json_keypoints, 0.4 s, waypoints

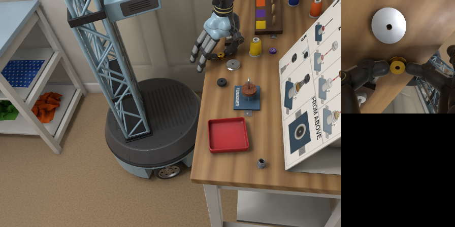R 322 -344 8, -11 -2 -99, -98 -14 11, 25, tips 0 -26 158, 30 94 177, 0 22 161, -30 95 176. Camera 74 -1185 767, 1 65 -76, 96 -22 -17
{"arm": {"points": [335.7, -341.9, 126.8, 344.5, -340.8, 5.0, 300.1, -347.2, 10.1], "thumb": [0.0, -26.3, 157.8], "index": [30.3, 94.4, 176.6], "middle": [0.0, 22.1, 160.6], "ring": [-30.3, 95.0, 176.3]}}

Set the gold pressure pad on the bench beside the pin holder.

{"arm": {"points": [335.6, -341.6, 127.0, 346.0, -340.3, 5.0, 298.4, -347.2, 10.5], "thumb": [0.0, -28.0, 157.5], "index": [30.3, 94.3, 176.6], "middle": [0.0, 23.6, 161.3], "ring": [-30.3, 94.9, 176.4]}}
